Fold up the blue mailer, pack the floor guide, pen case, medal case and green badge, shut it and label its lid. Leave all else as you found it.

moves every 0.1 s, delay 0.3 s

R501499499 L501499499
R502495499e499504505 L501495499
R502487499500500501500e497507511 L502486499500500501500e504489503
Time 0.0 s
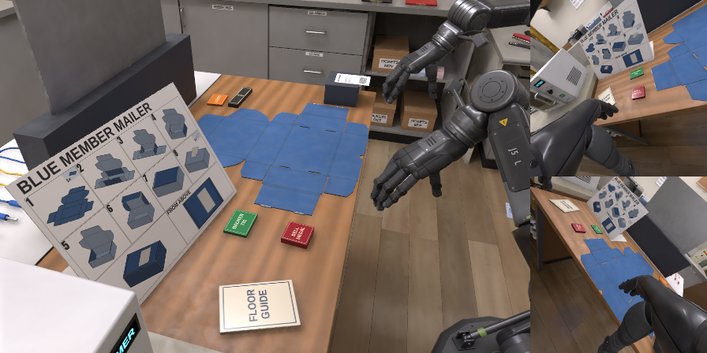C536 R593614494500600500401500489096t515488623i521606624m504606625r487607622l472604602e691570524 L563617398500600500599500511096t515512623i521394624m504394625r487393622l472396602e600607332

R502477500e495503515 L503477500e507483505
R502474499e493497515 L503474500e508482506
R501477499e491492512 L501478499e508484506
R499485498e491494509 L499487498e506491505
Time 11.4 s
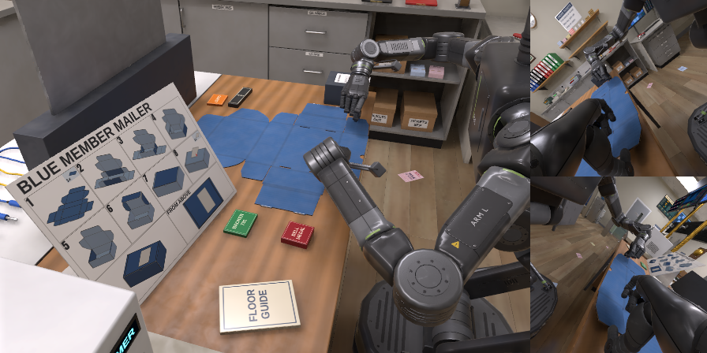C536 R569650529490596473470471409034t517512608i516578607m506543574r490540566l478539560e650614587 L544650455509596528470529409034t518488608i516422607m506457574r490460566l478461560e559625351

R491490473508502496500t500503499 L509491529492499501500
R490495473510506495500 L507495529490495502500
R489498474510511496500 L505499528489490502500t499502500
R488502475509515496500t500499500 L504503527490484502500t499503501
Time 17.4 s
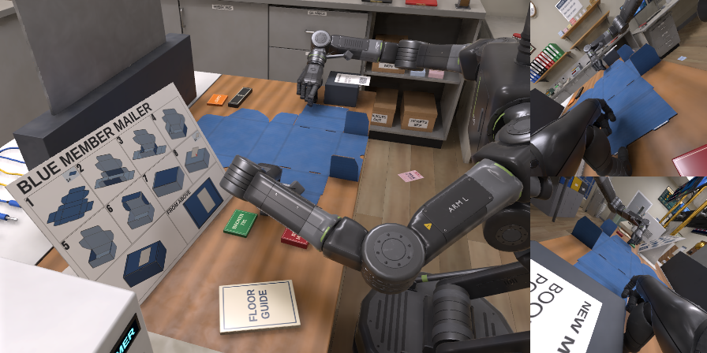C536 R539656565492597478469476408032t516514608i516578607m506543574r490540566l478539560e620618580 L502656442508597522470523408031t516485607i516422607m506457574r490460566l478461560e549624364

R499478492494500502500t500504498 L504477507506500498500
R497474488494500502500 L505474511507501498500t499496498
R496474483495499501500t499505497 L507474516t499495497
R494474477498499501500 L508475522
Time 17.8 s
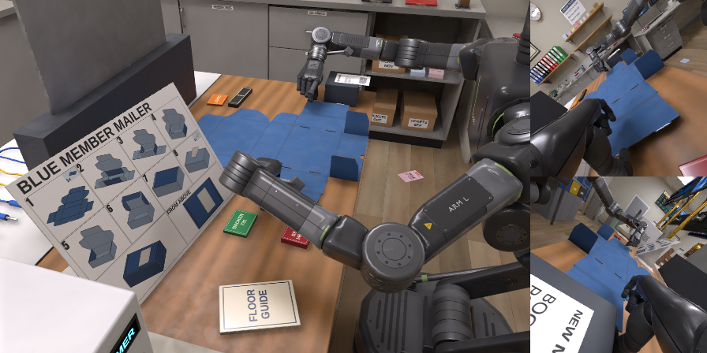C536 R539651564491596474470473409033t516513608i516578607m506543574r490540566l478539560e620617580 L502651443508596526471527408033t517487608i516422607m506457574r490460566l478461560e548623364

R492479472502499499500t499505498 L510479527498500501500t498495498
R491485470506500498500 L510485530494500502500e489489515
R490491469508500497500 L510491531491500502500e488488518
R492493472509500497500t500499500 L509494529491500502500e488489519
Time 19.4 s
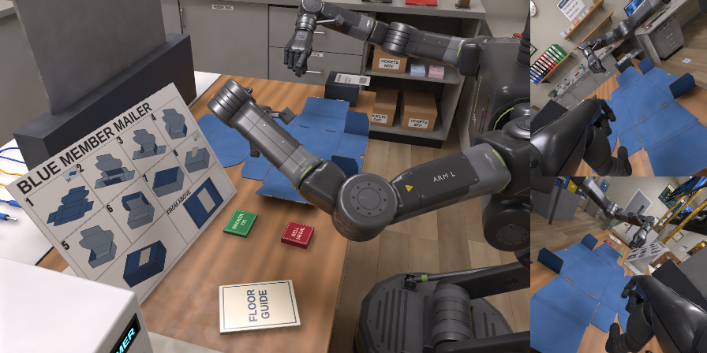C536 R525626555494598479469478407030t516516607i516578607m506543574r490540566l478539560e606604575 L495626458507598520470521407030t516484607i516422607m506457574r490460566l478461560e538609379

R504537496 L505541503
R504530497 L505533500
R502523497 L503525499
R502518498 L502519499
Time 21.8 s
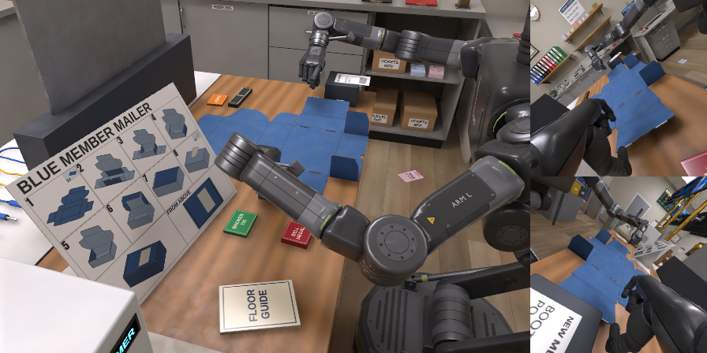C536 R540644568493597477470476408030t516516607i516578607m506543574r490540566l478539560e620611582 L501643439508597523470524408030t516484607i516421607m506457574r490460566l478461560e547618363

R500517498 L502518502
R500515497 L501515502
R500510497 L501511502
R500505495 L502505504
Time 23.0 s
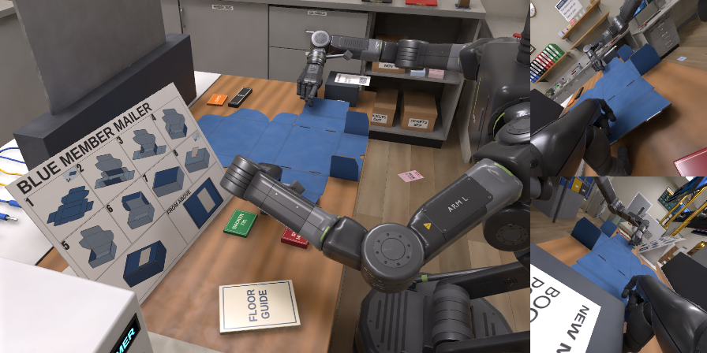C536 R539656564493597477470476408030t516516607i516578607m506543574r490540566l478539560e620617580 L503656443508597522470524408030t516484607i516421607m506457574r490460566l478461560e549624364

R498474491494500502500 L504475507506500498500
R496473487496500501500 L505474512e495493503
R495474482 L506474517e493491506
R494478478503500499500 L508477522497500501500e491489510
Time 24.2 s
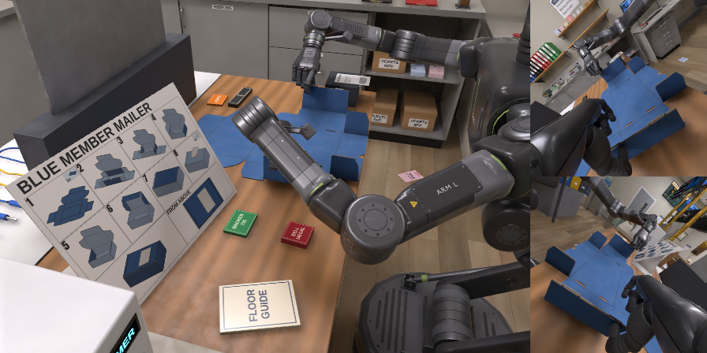C536 R533636548494598483470482407031t516515607i516578607m506543574r490540566l478539560e615610580 L508636459506598517469518407030t516485607i516421607m506457574r490460566l478461560e542616373

R497475517t500501500 L487474488
R478475504499500500500 L476474510502500499500
R460484492497500501500t499501500 L467485529504500499500e482486544
R454504485496500501500 L463503539504500498500e483490553
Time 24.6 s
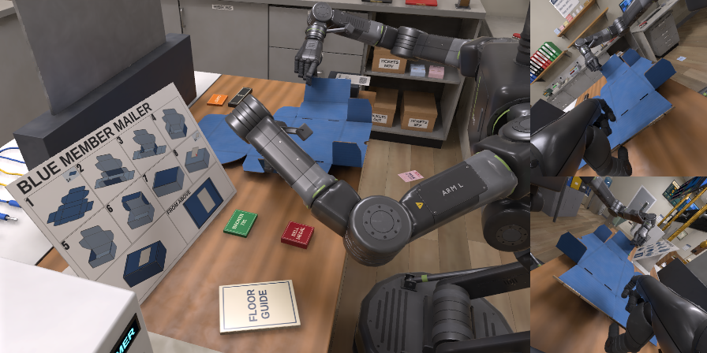C536 R535631556494598483469482407031t517515607i516578607m506543574r490540566l478539560e616608580 L504631451505598517469518407030t516485607i516421607m506457574r490460566l478461560e542614370

R461523484496500501500 L468518537504500499500e488496550
R479537488498500501500 L484534525e496510531
R494541491t500500499 L498542513e502519511
R503539495 L505542503
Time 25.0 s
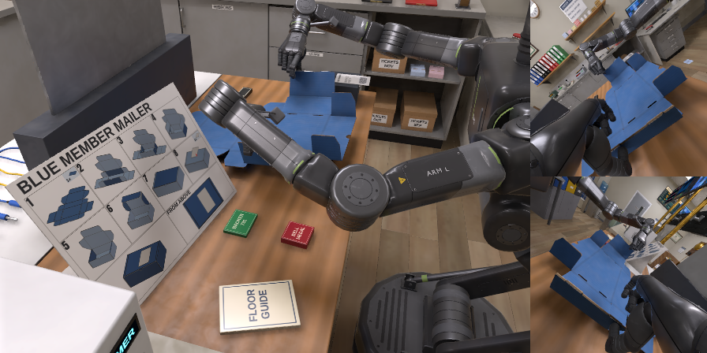C536 R521628554494597478469477408030t516516607i516578607m506543574r490540566l478539560e602604573 L491628462508597521470523408030t516485607i516421607m506457574r490460566l478461560e537608384

R503532495 L505535501
R502523497 L503526501
R501519497 L503521502
R501510498 L503512502
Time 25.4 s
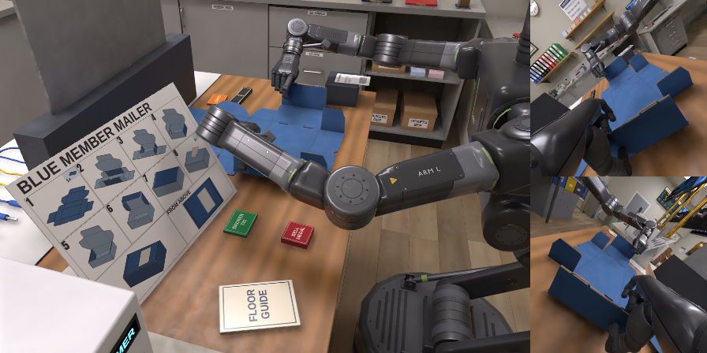C536 R517644551493597477470476408030t516516607i516578607m506543574r490540566l478539560e599610569 L489643467508597523470524408031t516485607i516421607m506457574r490460566l478461560e536614391

Lt500497499
hold
R500503497t500502499
Rr500499502 Lt500496499
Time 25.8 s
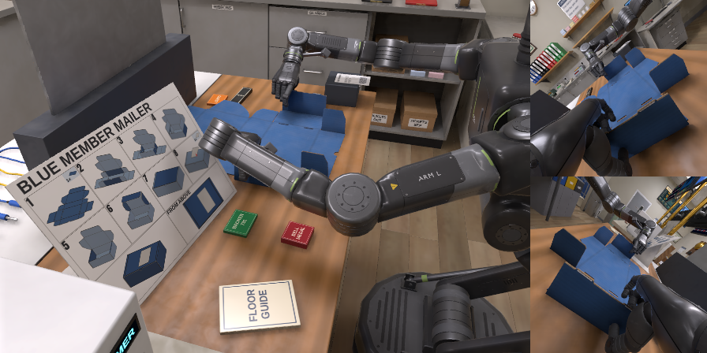C536 R518649551492597478470476408031t516515607i516578607m506543574r490541565l478539560e599614568 L490649467507597522469524408032t516486607i516421607m506457574r490459564l478461560e538618391

R501503496 L504504502
R503503494t499502499 L507504500r500501503
R508503490r500499503e509503507 L511504496t500496499
R513502486 L516504491
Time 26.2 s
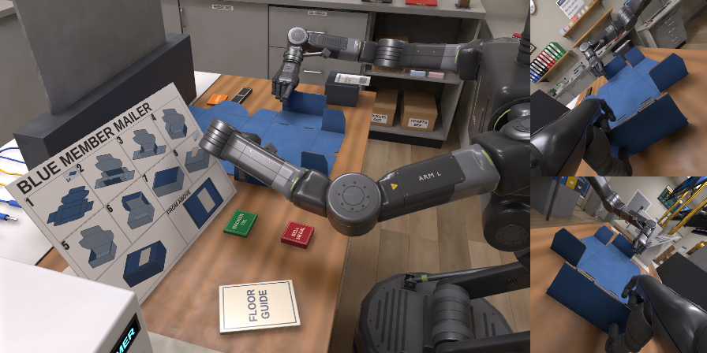C536 R518649551492597478470477408031t516515607i516578607m506543574r490541565l478539560e599614568 L490649466507597522469523408031t516486607i516421607m506457574r490459564l478461560e537618391

R516502481 L521504487501499499500
R518503478498499500500t500503499r501498503 L524504483r500502504
R520503476 L526504481501499498500t500496498
R521503476498499500500t500504498 L526504481501499498500r500502505e514506468
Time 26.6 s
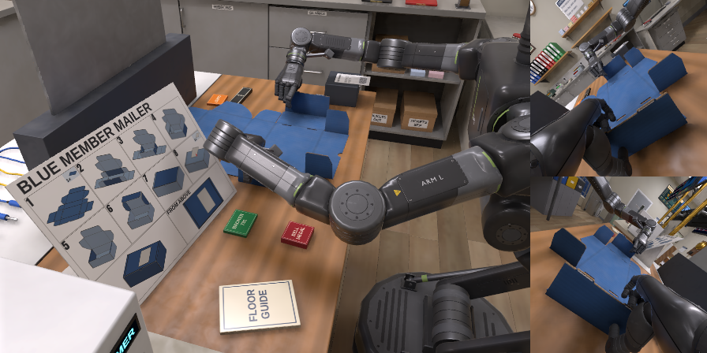C536 R521649548492597478470477407032t516514607i516578607m506543574r490541565l478539560e603614571 L493650464506597522469523408031t516485607i516421607m506457574r490459564l478461560e539619387

R520503477 L525504482501499498500
R518503479498498499500t499505498r500498503 L522504484501499498500
R514503483 L518504488r501502506
R510503486 L514504492
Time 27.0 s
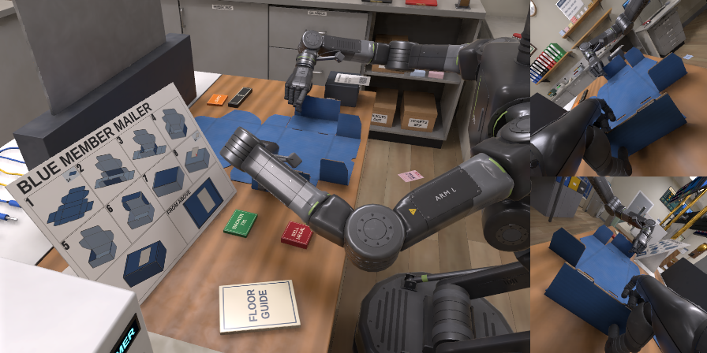C536 R528649541492597478471477407032t516514608i516578607m506543574r490541566l478539560e611617575 L502650456506597522471523407030t516484607i516421607m506457574r490459564l478461560e543622374

R506503491t499506497 L509504495
R504503496r500497503 L505504496r500502507
R504504503 L501505494
R505505509 L499506488
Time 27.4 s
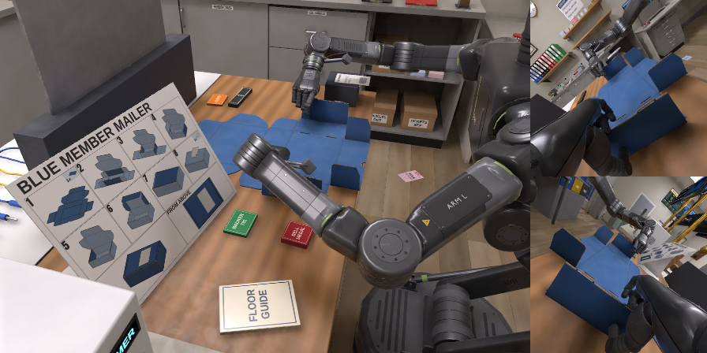C536 R533649536493597478472477407032t516514608i516578607m506543574r490541566l478539560e615618577 L507649451506597523472523407030t516484607i516421607m506457574r490459564l478461560e547622365

R507506514r500498505 L496508482r500502508
R508507519 L495510478t500501500
R508507520t501498500r501499505 L495510478t500503501
R507506518t501496501r501500505 L496508482
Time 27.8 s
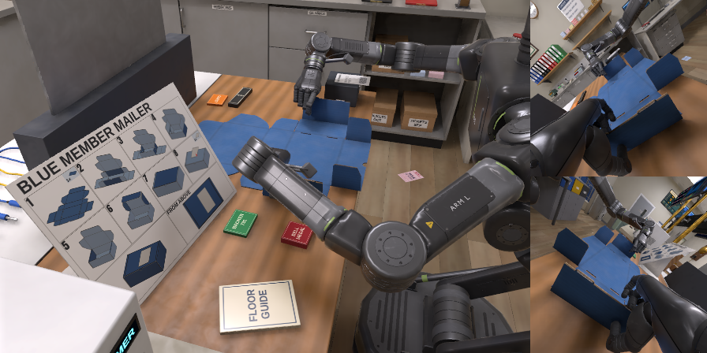C536 R534650539493597477473476407027t515519606i516578607m506543574r490539564l478539560e616619578 L507649447506597523472524407027t516481606i516421607m506457574r490460565l478461560e548622363

R506504512t501496502 L498505488r501499507
R504502506500500500500t500497501r500502502 Lr500499501
R502498502r499502498 Lt500501500r500499496
Rr499502497
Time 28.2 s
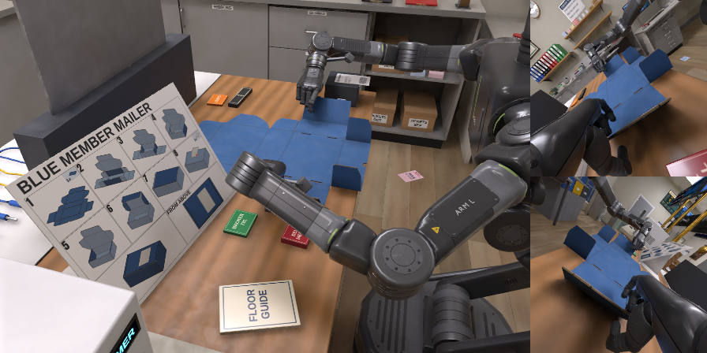C536 R537652546493597477472476407028t516518606i516578607m506543574r491538568l478539560e619619579 L504652439507597523472524407029t516483607i516421607m506457574r490462571l478461560e550623360

Lr500499496
R498499500 L498499501r500499497
R486499505500501500500e485495495 L485498505r500500498
R472498509 L470497511500501500500r500500499
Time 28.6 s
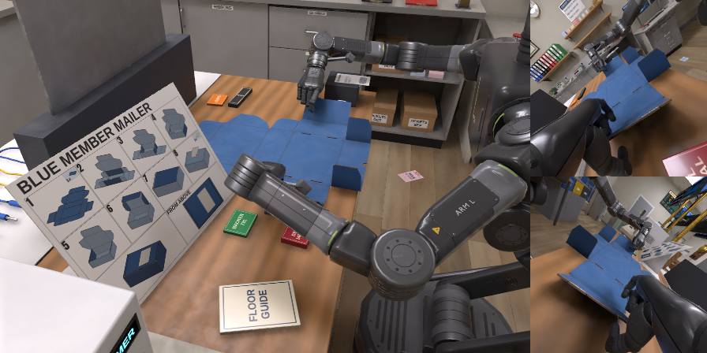C536 R538652547493597477472475407030t516516607i516578607m506543574r490540567l478539560e620619580 L504652439507597523472524407030t516484607i516421607m506457574r490461569l479461560e551623360

R461497507500502500500 L461496519e474490543
R458497498501502500500 L462497526500502501500
R469497487 L478497530
R482497478 L496497530
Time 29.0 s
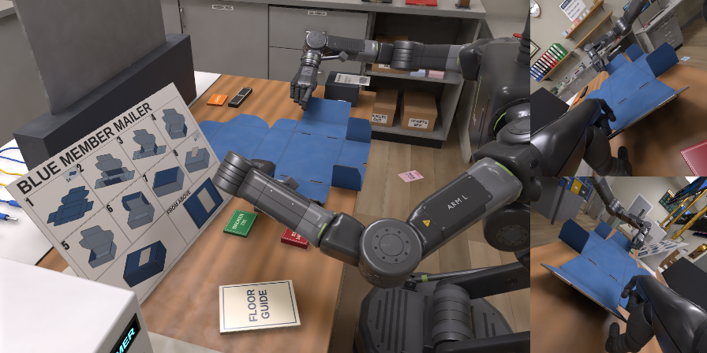C536 R530652549493597476471475407030t516516607i516578607m506543574r490540567l478539560e615618578 L496652442508597523471525407030t516484607i516421607m506457574r490460566l479461560e547622365

R492498478 L506497525
R495498481 L507498519
R497499489 L504499512
hold
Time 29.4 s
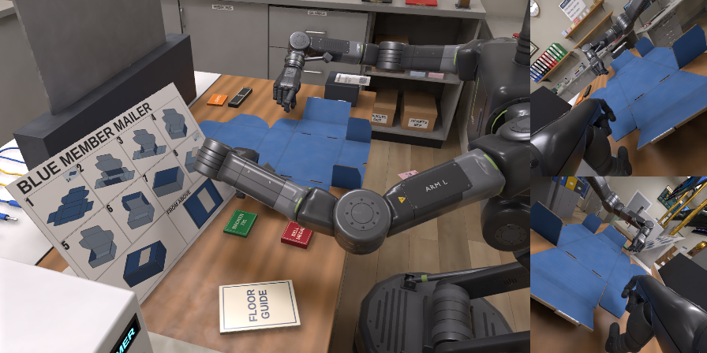C536 R518651544493597477470476408030t516516607i516578607m506543574r490540567l478539560e602616570 L489651453508597523470524408030t516484607i516421607m506457574r490460566l479461560e540619381

hold
L501499499
hold
hold
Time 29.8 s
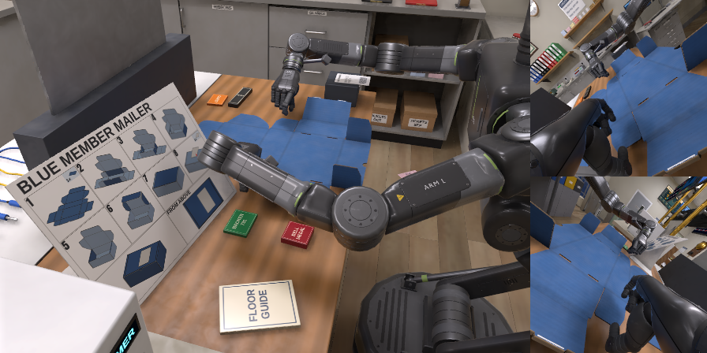C536 R517651540493597478470476408030t516516607i516578607m506543574r490540567l478539560e601616569 L490651458507597523470524408030t516484607i516421607m506457574r490460566l479461560e539620383

R500507498 L501506500
R500515497 L501513502
R500517496 L502515502
R500511497 L502510503
R500504495 L503505504
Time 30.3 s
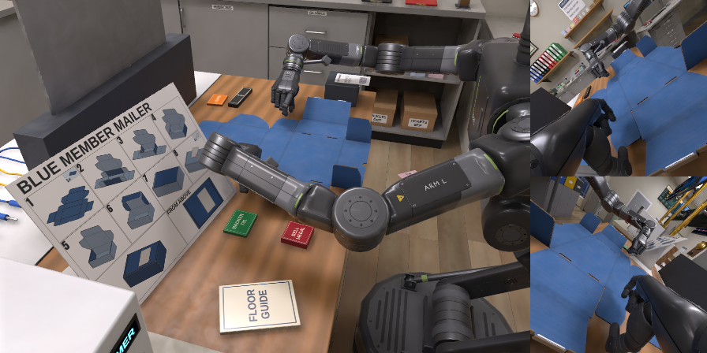C536 R517653540492597477470476408030t516516607i516578607m506543574r490540567l478539560e601617568 L490653458507597523470524408030t516484607i516421607m506457574r490460566l479461560e540620383

R499501493 L503502506
R498501491 L503501507
R498501492t500499500 L503501507
R499498495 L503498505
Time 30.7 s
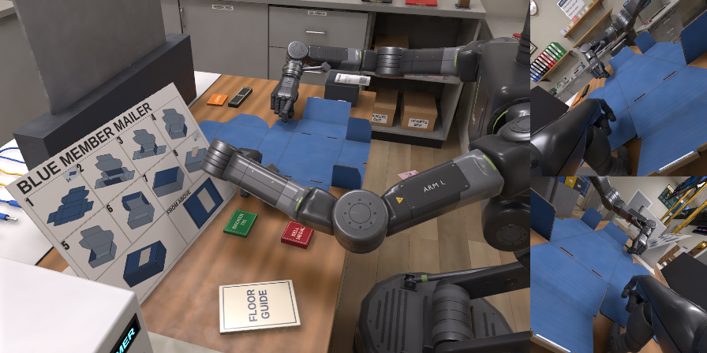C536 R517657539492597478470476408030t516516607i516578607m506543574r490540567l478539560e600619567 L490656459507597523470524408030t516484607i516421607m506457574r490460566l479461560e540622384

R500495495499500500500 L503495505
R500490495497500500500e498495500 L503490505502500499500
R500484495495499501500 L503484505504500498500
R500478492494499502500t500503499 L504478507507500498500t499497499
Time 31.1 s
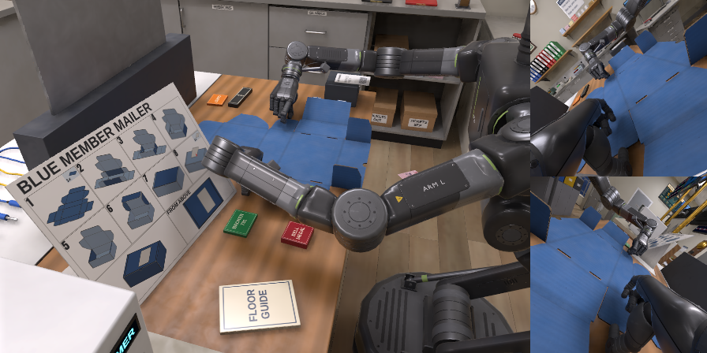C536 R516656537493597478469477408032t516514607i516578607m506543574r490540567l478539560e600619567 L491656460507597523470524408032t516486607i516421607m506457574r490460566l479461560e540622385

R499476488493499503500 L505475510507500498500
R497474483t500505498 L507475515505501499500t499495498e496493505
R495476478 L508476521e495490508
R493481473503500499500t500505498 L509481525498501501500t499495498
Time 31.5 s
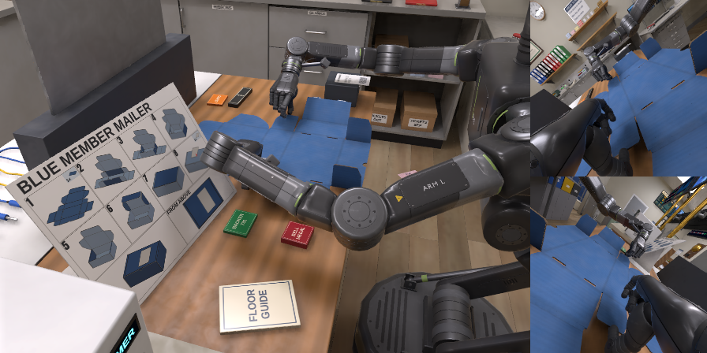C536 R515650536491596473470471409034t516512608i516578607m506543574r490540567l478539560e600618567 L491650462509596528471529409033t516487608i516421607m506457574r490460566l479461560e540621385

R492488471507500497500 L510487528493500501500
R491493472509503496500 L509493528490496502500
R490497473510508496500 L507497528489492503500
R490501475510514496500t500499500 L505501526489487503500t500501500
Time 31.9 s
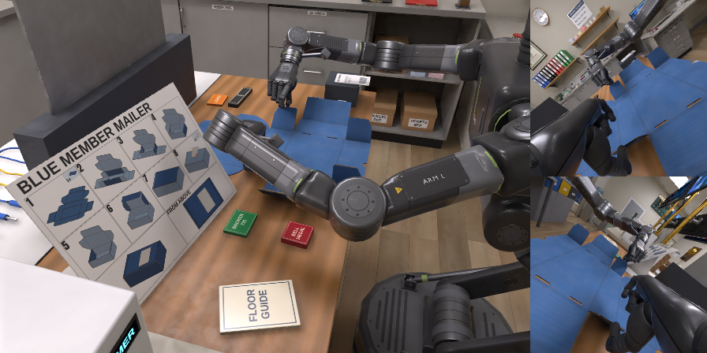C536 R513641529490596473470471409028t516518606i516578607m506543574r490540567l478539560e598615567 L494640469508596528471529409028t516482606i516421607m506457574r490460566l479461560e538617387

R489505476509518496500t499498501e495491497 L504505526491482502500t500502501
R489510480505521497500t499497501e499495500 L502510522494478501500t500503501
R489515485502524499500t499496501 L500516519498476500500t500504501
R491521490500524500500t499496501 L499521514500477500500
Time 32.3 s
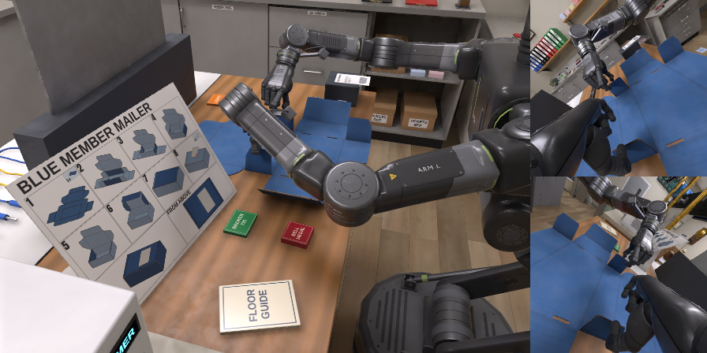C536 R509640519494599487457486411027t516519606i516578607m506543574r490540567l478539560e593610564 L496639479502599513482514403027t516481606i516421607m506457574r490460566l479461560e536613392

R493523493500522500500t499496501 L498524510500478500500t499505501
R495517494500520501500 L498517507501480500500t500502500
R497515497500519501500 L499516503501481500500e502504495
R499514499500514501500 L500514501501486501500t500501500
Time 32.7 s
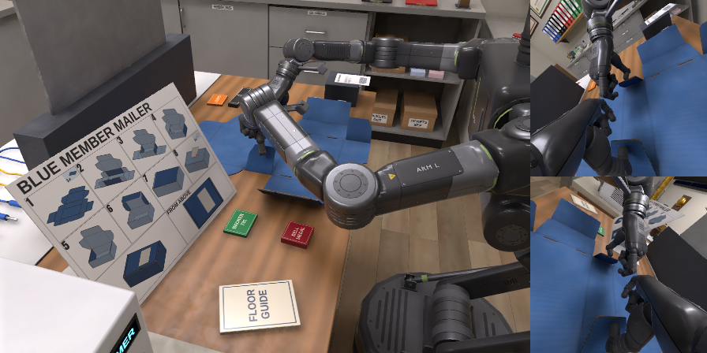C536 R505646514494600493431490428031t515515607i516578607m506543574r490540567l478539560e594610564 L495646486499600510513510401030t516484607i516421607m506457574r490460566l479461560e536614393

R499512500500508501500t501500500 L500512500500491501500
R500510500500504500500 L500510500
R500506500500501500500t501501500 L500506500
R502496500500497500500 L501495499500503500500
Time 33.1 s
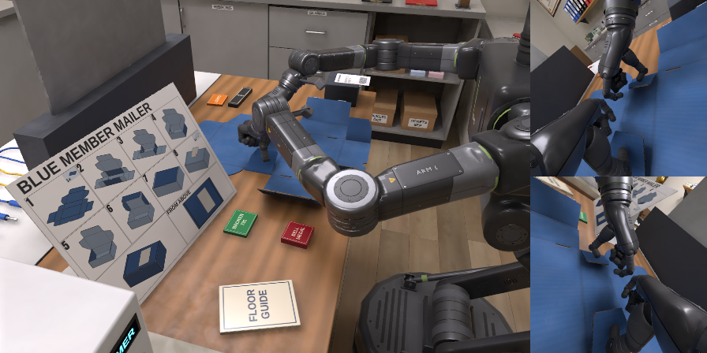C536 R503653513492600494417490446032t515514607i516578607m506543574r490540567l478539560e595612565 L495652487496599510535510407031t516486607i516421607m506457574r490460566l479461560e537616390

R503484502500493500500 L502484497500507500500t500499500
R506474507500487500500 L501474491500513500500
R509471510500481501500 L501472486500519500500
R511470510500476501500 L503473486501522500500
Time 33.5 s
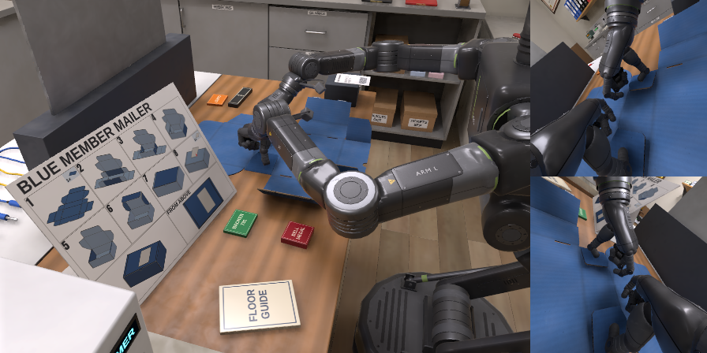C536 R503654513492600494417490445031t516515607i516578607m506543574r490540567l478539560e596613565 L494653487497600509535510407032t516486607i516421607m506457574r490460566l479461560e537617390

R513471507500473500500 L506476489500522500500
R517471504500472499500 L507477491500522500500
R523472502500472500500e495487498 L510477492499522500500
R536476500502477500500 L517478493498522500500
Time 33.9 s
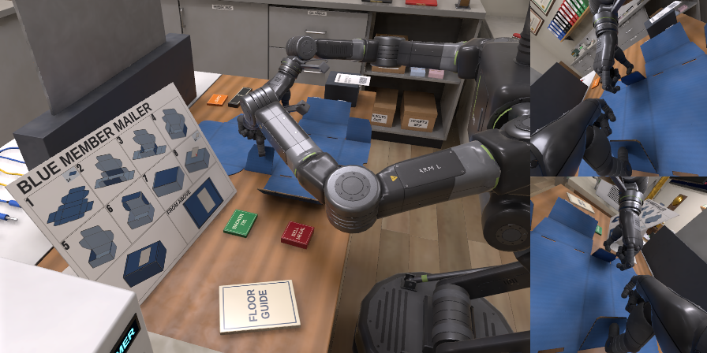C536 R506643517493599493435490425031t516515607i516578607m506543574r490540567l478539560e596610566 L495643483499599511510511401031t515485607i516421607m506457574r490460566l479461560e537613389

R550481498503483501500 L526478494496521500500
R559488494504491501500 L537484497494515501500e499489499
R563493492504497501500 L545491502493508502500
R564496491504500500500 L548500506493503502500
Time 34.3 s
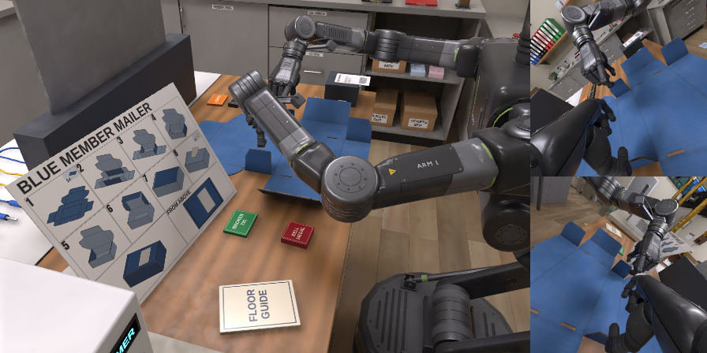C536 R517633517495600492464491407031t516515607i516578607m506543574r490540567l478539560e595605567 L500634479501600509480509402031t516485607i516421607m506457574r490460566l479461560e535610392

R563498491503501500500e539497524 L544505509494501501500
R558498491503501500500 L536509512495500501500
R553498491503501500500 L528510513
R544498493503500500500 L521511513499500500500
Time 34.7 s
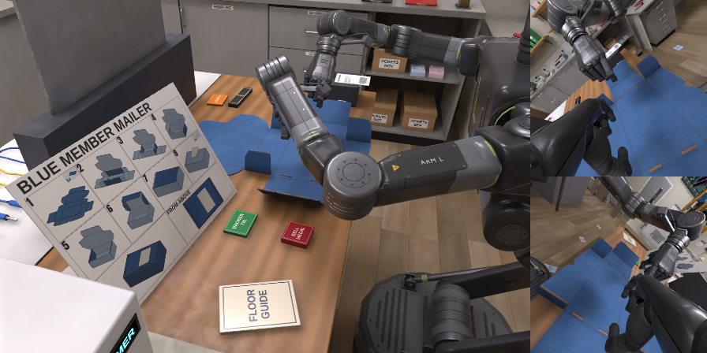C536 R542630515493600497469495405031t516515607i516578607m506543574r490540567l478539560e610605577 L517632480499600500469499405031t516485607i516421607m506457574r490460566l479461560e535607391

R535498494502500500500 L516510511
R527498495 L513509509
R521499496501501500500 L510506507
R512499497 L506503503
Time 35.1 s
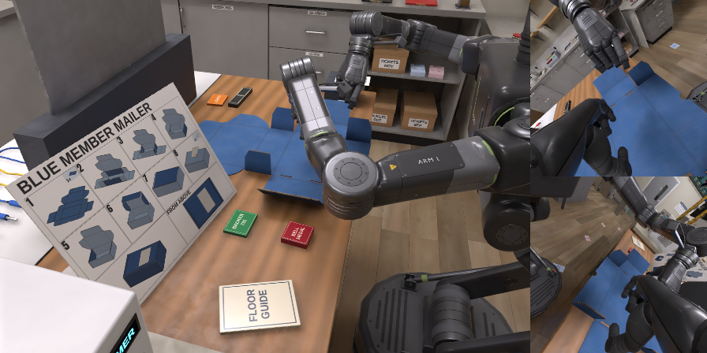C536 R561629512492600502469499405031t516515607i516578607m506543574r490540567l478539560e623604584 L528636485498600496469495405031t516485607i516421607m506457574r490460566l479461560e535608393

R505499498
hold
L500499499
hold
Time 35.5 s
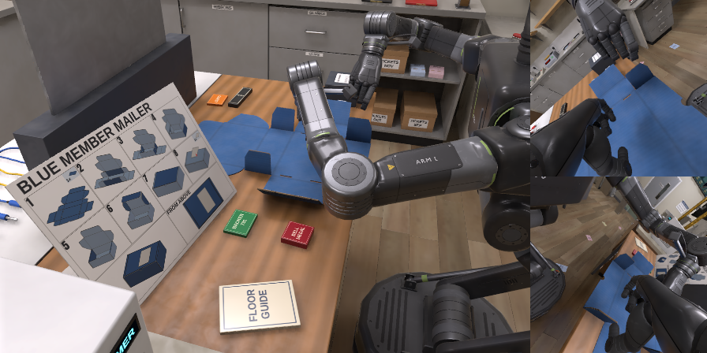C536 R568629511492600503468500405031t516515607i516578607m506543574r490540567l478539560e628603586 L531639488498600496469495405031t516485607i516421607m506457574r490460566l479461560e535610395

Lt501500501i500499502
Lt502504507i499494510
Lt501513514i498484516
Lt497522514i499479513
Lt499522508i501484506
Lt500513502
